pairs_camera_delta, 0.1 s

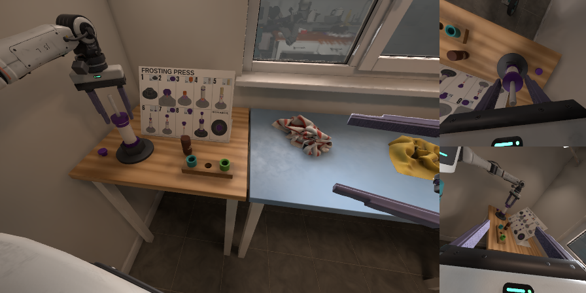R 229 11 289, -85 -24 48, 41 -86 29, 128. L -360 -104 590, -1 73 68, -92 26 -29, 66. Base. Camera 498, 0 -73 -68

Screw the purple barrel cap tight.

R: position x=+0 y=+0 z=+0 | L: position x=+0 y=+0 z=+0 rotation rx=+0.0 ry=-19.0 rz=-17.8 | base forward=+0 left=+0 turn_left=+0.0
